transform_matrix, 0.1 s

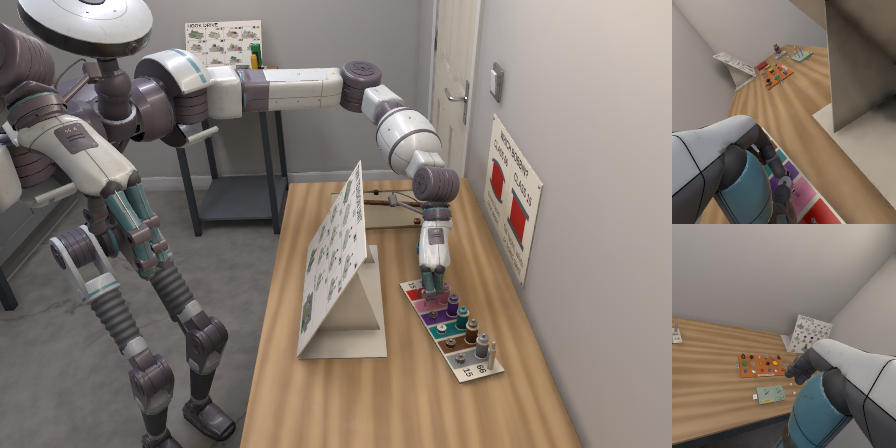R 637 -292 1269, 0 0 -100, 100 0 0, 119, tips 21 -14 152, 30 130 154, 6 130 155. L 762 301 848, 3 -4 -100, -62 78 -5, 3, tips 24 -41 133, 27 -74 135, 9 -55 83. Base. Camera 1231 -547 1643, -56 64 -53, 77 64 -4
right matrix: 0.000 1.000 0.002 0.637 1.000 0.000 0.004 -0.292 0.004 0.002 -1.000 1.269; gripper: 0.119; thumb: 0.021 -0.014 0.152; index: 0.030 0.130 0.154; middle: 0.006 0.130 0.155
left matrix: -0.781 -0.624 0.029 0.762 -0.624 0.780 -0.041 0.301 0.003 -0.050 -0.999 0.848; gripper: 0.003; thumb: 0.024 -0.041 0.133; index: 0.027 -0.074 0.135; middle: 0.009 -0.055 0.083
base: 0.000 0.000 0.000

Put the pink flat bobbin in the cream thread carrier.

left matrix: -0.781 -0.623 0.038 0.762 -0.624 0.780 -0.041 0.300 -0.005 -0.056 -0.998 0.837; gripper: 0.000; thumb: 0.024 -0.044 0.132; index: 0.028 -0.072 0.134
